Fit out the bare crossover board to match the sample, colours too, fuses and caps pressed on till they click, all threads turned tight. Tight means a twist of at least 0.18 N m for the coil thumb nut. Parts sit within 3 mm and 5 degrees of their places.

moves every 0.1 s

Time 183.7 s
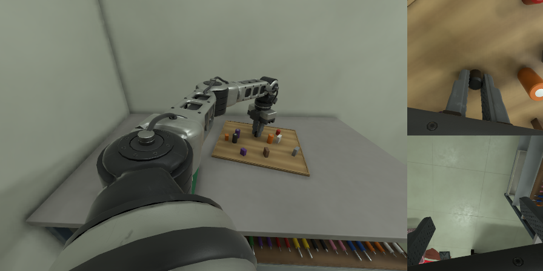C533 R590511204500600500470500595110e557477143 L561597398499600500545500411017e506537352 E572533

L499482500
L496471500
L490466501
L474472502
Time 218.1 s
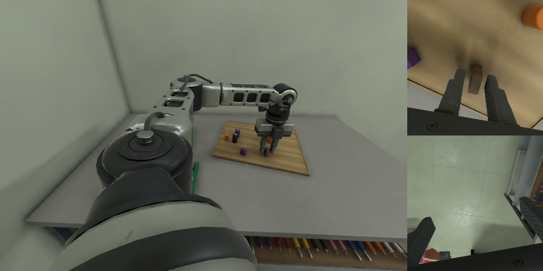C533 R590510204500600500470500595110e556477143 L561595365499600500600501499027e490536355 E572533

hold
hold
L500492500
L500483500
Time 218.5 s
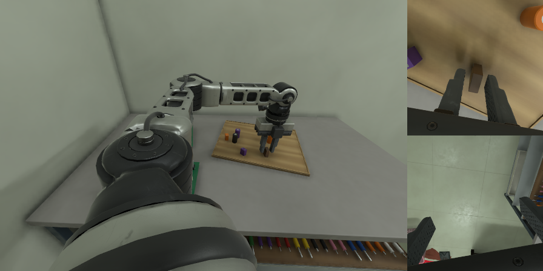C533 R590510204500600500470500595110e556477143 L561593365499600500600501499027e489536355 E572533

L500475499500502500500
L499472499500507500500
Re499500500 L498479498500518500500e498492500
L497489497500530500500
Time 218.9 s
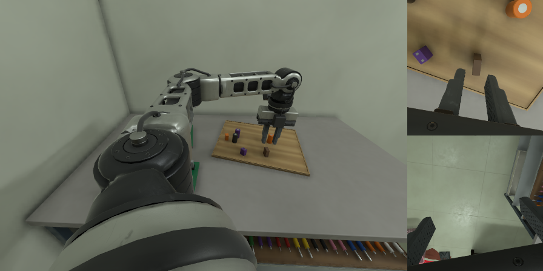C533 R590510204500600500470500595110e556477144 L560583365500600500598500480027e489533355 E572533

L496496496500540500500
L495499495500547500500
L495500495500550500500
L495501495500550500500
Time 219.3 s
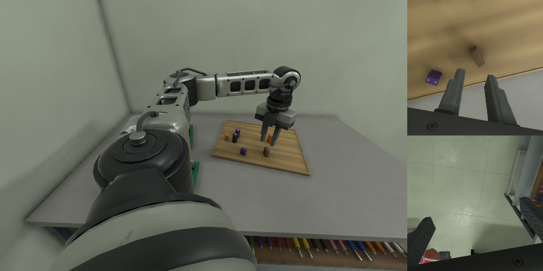C533 R590510204500600500470500595110e556477144 L558582363500600500562500421027e486533355 E572533

L495505495500546501500
L496508496500540501500
L497508497500527500500
L498507498500514500500
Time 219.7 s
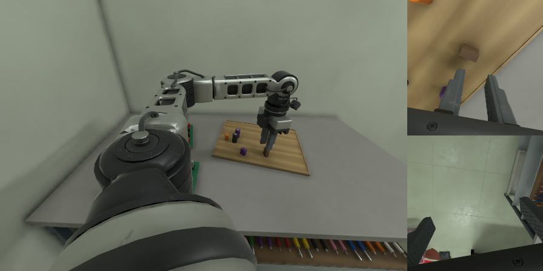C533 R590510204500600500470500595110e556477144 L556585361500600500518500402027e484534355 E572533

L499504499500505500500
hold
hold
L501496501500497500500
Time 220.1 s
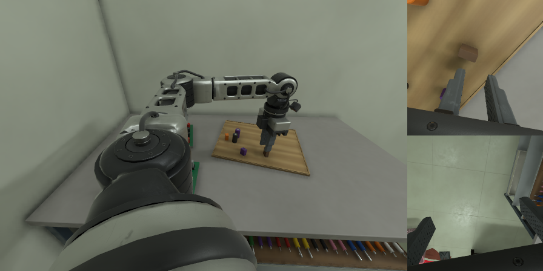C533 R590510204500600500470500595110e556477144 L556586361500600500514500401027e484534355 E572533

L501492501500492500500
L503491502500480500500
L504493503500468500500
L505496505500459499500e505496499
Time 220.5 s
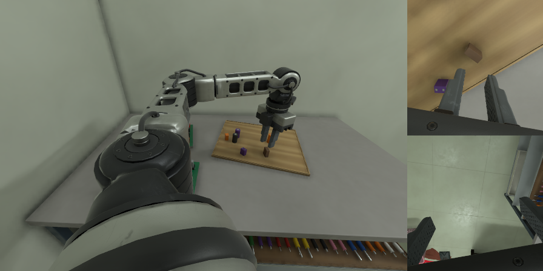C533 R590510204500600500470500595110e556477144 L557583362500600500548500412027e486534355 E572533

L505499505500453499500e505496499
L505500505500451500500e506498500
L505501505500452500500e506500500
L505504505500457500500
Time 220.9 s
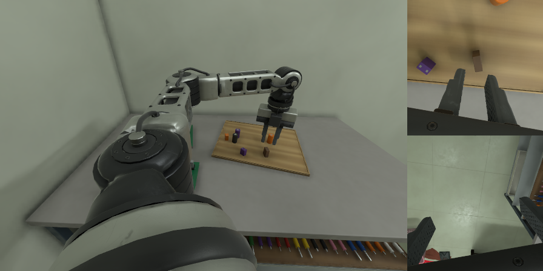C533 R590510204500600500470500595110e556477144 L560583364500600500594500466027e488533355 E572533

L504508504500463500500
L503509503500475500500
L501507502500487499500
L500503500500495499500
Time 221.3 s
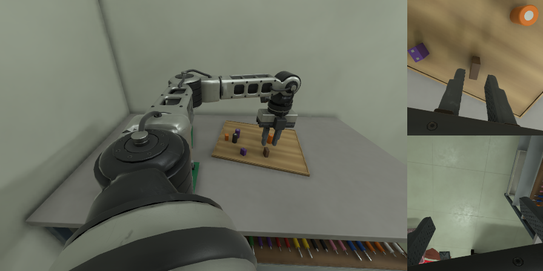C533 R590511204500600500470500595110e556477143 L561586365500600500600500496027e489533355 E572533

L500501500
hold
hold
L500506499500499500500
L500513499
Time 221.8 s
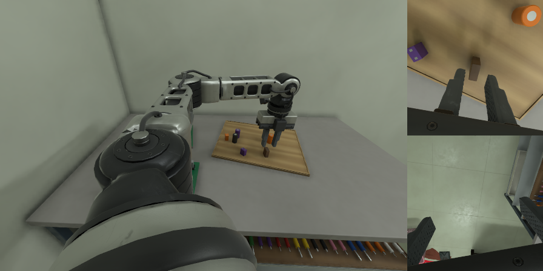C533 R590511204500600500470500595110e556477143 L561588365500600500600500499027e489534355 E572533

L500518500
L500519500
L500514500
L500508500
